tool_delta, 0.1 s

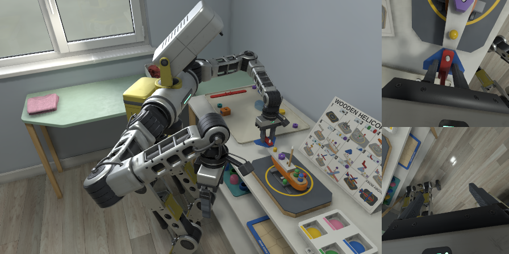R 34 578 524, 0 100 0, -34 0 -94, 110. L 311 805 1058, 0 100 1, -94 0 -34, 35. Base. Camera 917, -2 57 82, 100 4 0

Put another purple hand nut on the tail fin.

L500500491 B500500500
